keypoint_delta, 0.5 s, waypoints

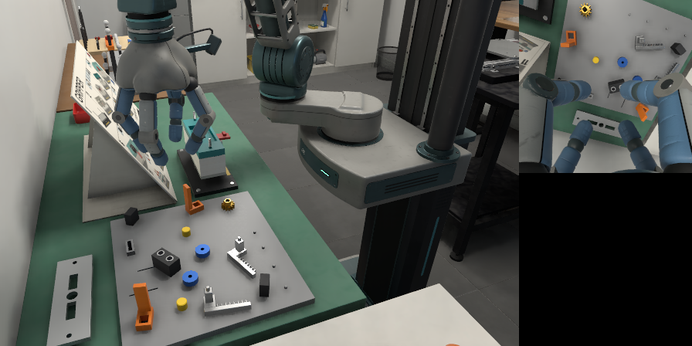R -144 286 553, 1 100 0, -11 0 -99, 53, tips 0 -36 157, 36 0 157, 0 36 158, -36 0 157. Base. Camera 1359, 0 53 85, 100 1 0

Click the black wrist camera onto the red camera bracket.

R481661445481499495518499505t500501501i499500501m500499500r502500501 B500500500
